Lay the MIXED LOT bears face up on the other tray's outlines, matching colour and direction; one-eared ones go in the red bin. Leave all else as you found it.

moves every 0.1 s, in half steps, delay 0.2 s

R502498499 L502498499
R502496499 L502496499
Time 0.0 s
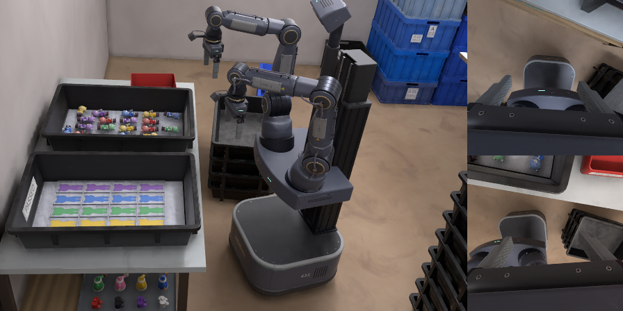C536 R500743730500600500466500594110e576699743 L525765656500600500466500594110e598702627

R502490501e500490500 L502490501e500490500
R502480501e500478500 L502480501e500478500
R502468501e500468500 L502468501e500468500
R502460499e500462500 L500460500e500462500
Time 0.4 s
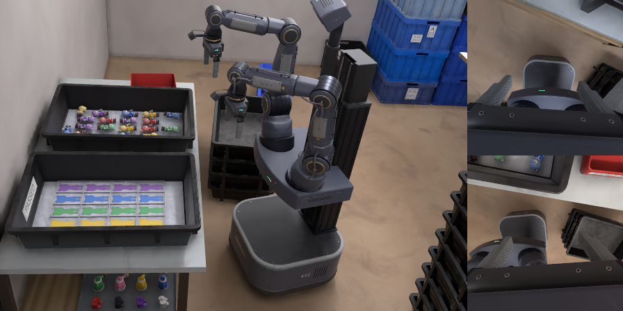C536 R500741730500600500466500594110e576696743 L526762656500600500466500594110e598700627

R502452499e498458501 L500452500e500458500
R502444499e498456499 L502444499e500456500
R502450501e498458499 L502450501e500458500
R502456501e500458500 L502456501e500458500
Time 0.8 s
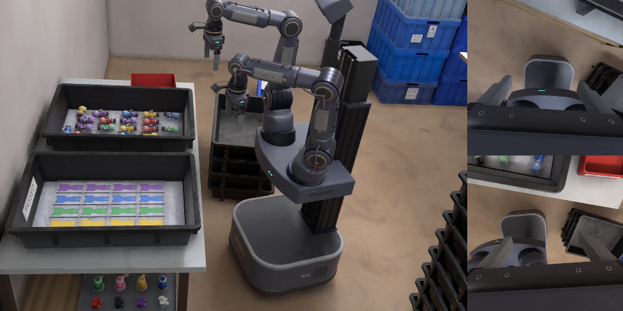C536 R500731729500600500466500594110e576688743 L525753655500600500466500594110e598692627

R502458501e500456500 L502458499e500456500
R502458499e500456500 L502458499e500456500
R502456499e500456500 L502456499e500456500
R502454499e500458500 L502456501e500458500
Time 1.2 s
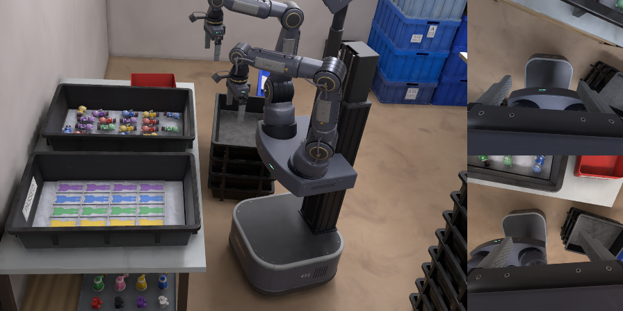C536 R500722730500600500466500594110e576679743 L525743655500600500466500594110e598683627

R502456501e500458500 L502456501e500458500
R502456501e500458500 L502456501e500458500
R502458499e500458500 L502458499e500458500
R502456499e500456500 L502456499e500456500
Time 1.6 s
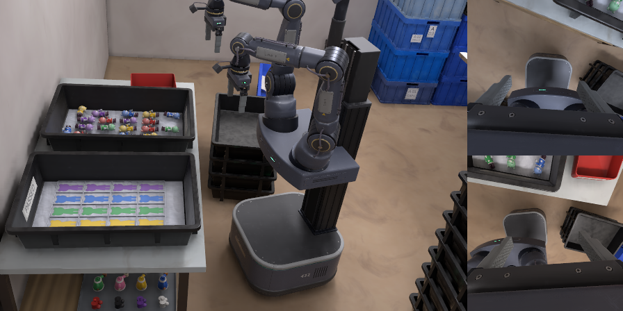C536 R500713730500600500466500594110e576670743 L526734656500600500466500594110e598674627

R502456501e500456500 L502456499e500456500
R502456501e500458500 L502456501e498458501
R502456499e499458498 L501456502e498458501
R502458499e500458500 L500458500e498458501
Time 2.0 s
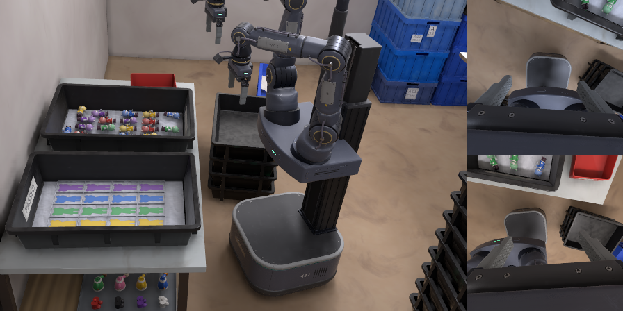C536 R500703730500600500466500594110e576661743 L526725656500600500466500594110e599664627

R502454499e500456500 L502456499e500456500
R502456501e500458500 L504458501e500458500
R502458501e500458500 L502458501e500458500
R502460501e500460500 L502458499e500460500
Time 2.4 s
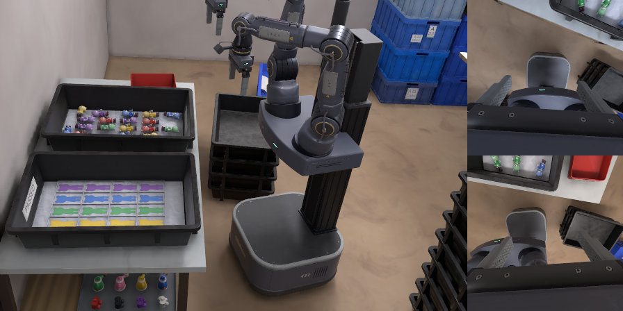C536 R500694729500600500466500594110e576652743 L525716656500600500466500594110e598655627

R502458499e500458500 L502456499e500458500
R502462499e502458499 L502462501e500458500
R502470501e502458501 L502472501e498458499
R502480501e502472501 L502482499e499472498
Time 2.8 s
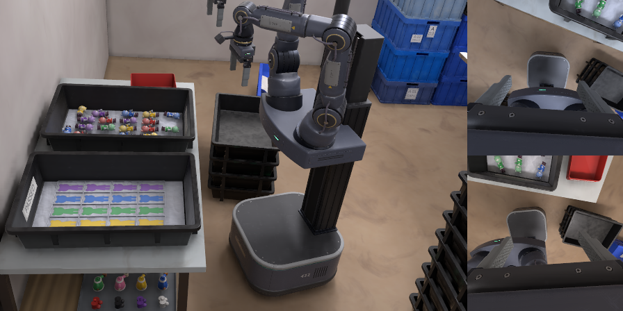C536 R500686729500600500466500594110e576643743 L525708656500600500466500594110e598647627

hold
hold
hold
L502496501
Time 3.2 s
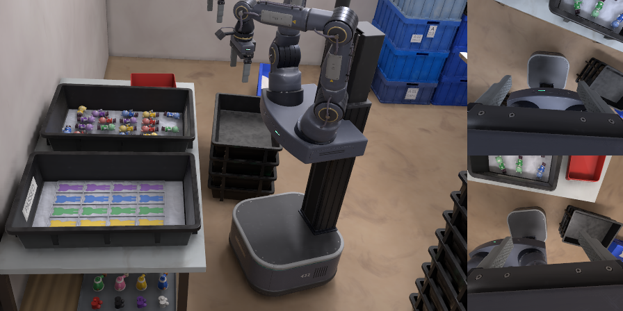C536 R500684730500600500466500594110e576639743 L525706655500600500466500594110e598643627

hold
hold
B505502506
B513505517
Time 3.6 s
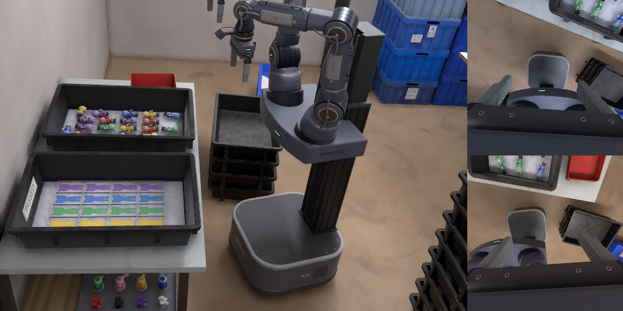C536 R500684730500600500466500594110e576639743 L525705656500600500466500594110e598643627

B523509531
B531512542
B539516552
B545519561
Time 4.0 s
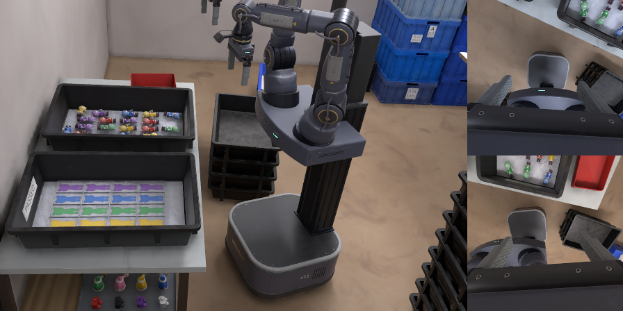C536 R492684715500600500459500591110e566639735 L523705643500600500459500591110e597643620

B552523570
B555524576
B558526579
B557525578
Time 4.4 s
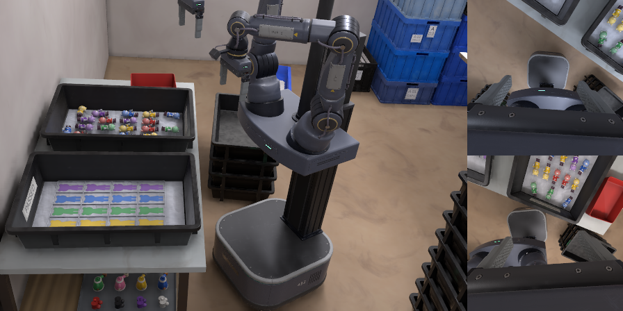C536 R475684675500600500442500581110e544639709 L519705611500600500442500581110e597643604

B557525577
B555524576
B552523571
B546520563
